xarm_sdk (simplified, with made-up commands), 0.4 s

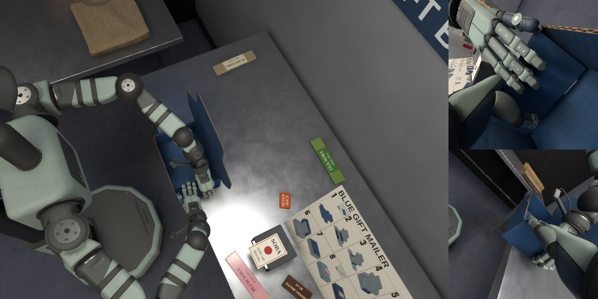R 399 -202 852, 2 12 -99, 23 97 12, 24, tips 46 87 63, 22 120 81, 3 127 87, -15 122 81. L 480 -145 830, 13 12 -98, 5 99 13, 50, tips 12 -8 104, 18 -70 105, 3 -70 106, -10 -70 102. Base. Camera 338 -501 2097, 20 33 -92, 90 -43 4
right.set_servo_cartesian([398.9, -202.0, 852.4, 173.3, -0.7, 166.8])
right.set_gripper_position(253)
right.move_thumb(46.4, 87.3, 62.7)
right.move_index(22.5, 120.5, 81.4)
right.move_middle(3.4, 127.4, 87.2)
right.move_ring(-14.9, 122.2, 81.4)
left.set_servo_cartesian([480.5, -144.9, 830.3, 172.5, 7.0, 175.9])
left.set_gripper_position(525)
left.move_thumb(12.3, -7.6, 104.3)
left.move_index(17.6, -70.3, 104.9)
left.move_middle(3.4, -69.6, 105.7)
left.move_ring(-10.2, -69.9, 102.1)
base.move(0.0, 0.0, 0.0)

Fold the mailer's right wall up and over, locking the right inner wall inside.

right.set_servo_cartesian([396.5, -204.9, 857.0, 173.2, -0.6, 166.8])
right.set_gripper_position(260)
right.move_thumb(45.9, 87.7, 62.8)
right.move_index(22.4, 120.0, 81.8)
right.move_middle(3.4, 128.0, 86.5)
right.move_ring(-14.8, 121.8, 81.4)
left.set_servo_cartesian([480.7, -146.6, 829.1, 172.6, 7.0, 175.9])
left.set_gripper_position(452)
left.move_thumb(12.4, -8.8, 104.3)
left.move_index(17.6, -64.4, 104.9)
left.move_middle(3.4, -63.6, 104.6)
left.move_ring(-10.2, -64.9, 102.1)
